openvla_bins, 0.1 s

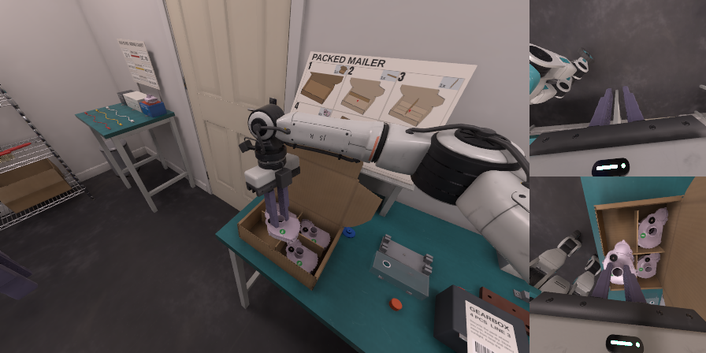R 40 113 507, 14 86 49, 78 -40 49, 25. L -398 171 306, 0 77 64, -82 -36 45, 25. Base. Head 0 39. Camera 563, 0 -77 -64

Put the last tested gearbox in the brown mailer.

120 125 136 128 141 139 2 128 128 128 128 128 128 49 128 128 128 128 128
